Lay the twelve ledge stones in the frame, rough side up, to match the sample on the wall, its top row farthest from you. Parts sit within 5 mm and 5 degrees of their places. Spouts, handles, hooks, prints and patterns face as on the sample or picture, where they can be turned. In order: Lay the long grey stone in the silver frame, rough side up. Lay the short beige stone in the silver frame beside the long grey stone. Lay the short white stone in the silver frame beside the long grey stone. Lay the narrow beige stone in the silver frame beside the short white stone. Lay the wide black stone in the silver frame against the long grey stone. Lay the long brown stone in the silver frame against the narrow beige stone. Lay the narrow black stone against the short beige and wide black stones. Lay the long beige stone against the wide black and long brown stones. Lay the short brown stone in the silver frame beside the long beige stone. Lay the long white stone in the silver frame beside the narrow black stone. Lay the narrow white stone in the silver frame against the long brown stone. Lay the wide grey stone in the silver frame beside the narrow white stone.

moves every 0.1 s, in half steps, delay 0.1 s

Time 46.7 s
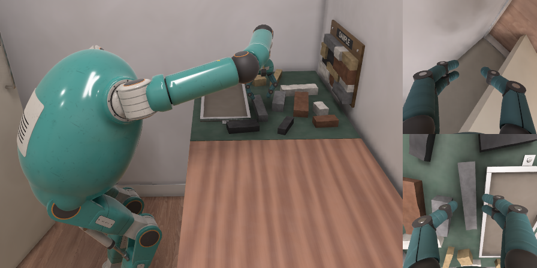C528 R556644597500600500400500499045t500468646i512530647m488530647e531590527 L321715699433567531524559423040t500529646i512472647m488472647e427676647

hold
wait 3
L500498502
hold
hold
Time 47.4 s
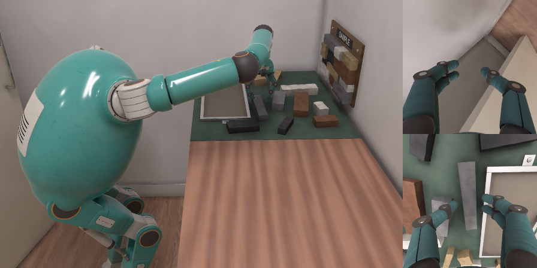C528 R556644597500600500400500499045t500468646i512530647m488530647e531590527 L321714699433567532524559423040t500529646i512472647m488472647e426676647

hold
R502530526 L495514495498506502500e487518476
R504558548500498500500t500501500i500499500m500499500 L490532489494510503500e471536451
R503560538t500504499i500497499m500497499 L487554482490516503500e457546433
R502542512t500504500i500496500m500496500 L486570474488520504500e446548416
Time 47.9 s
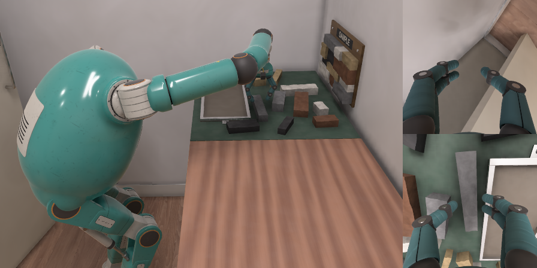C528 R556652603500600500400500498045t500469646i512530647m488530647e530595534 L320719698434567533519557420040t500529646i512472647m488472647e421682639

R500528500t500505500i500495500m500495500 L486584459486524500500
R500516498t500504500i500496500m500496500 L489592449484524498500
Rt500505500i500495500m500495500 L492594445483522496500
Rt500505500i500495500m500495500 L498592442483520492500
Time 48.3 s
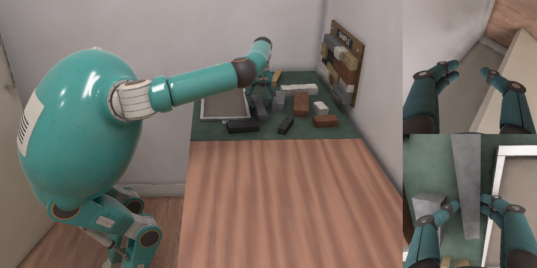C528 R556657604500600500400500498036t500473645i512526647m488526647e530597534 L318735690439570536506549413040t500529646i512472647m488472647e412688625

Rt500504499i500497499m500497499 L502588437485518490500
Rt500513496i500490497m500490497 L507586434486516488500e467506448
R502496500t500522491i500483494m500483494 L509584432486514486500e472504455
R502490500t500524490i500482494m500481494 L511582432486512484500
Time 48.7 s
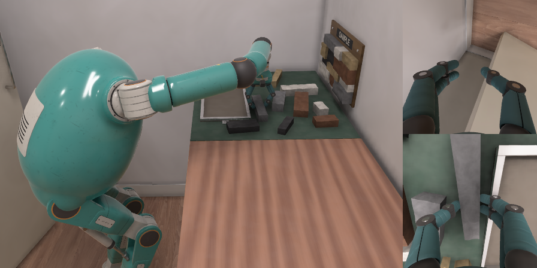C528 R556657604500600500400500499032t500475645i512524646m488524646e530597534 L318755677449579535497539408040t500529646i512472647m488472647e404691611

R500474500t500524490i500480493m500480493 L512578428486510484500
R496456501 L514576425485508482500
R486446500 L514574423485504480500
R469440498 L516572421485504480500e473498479
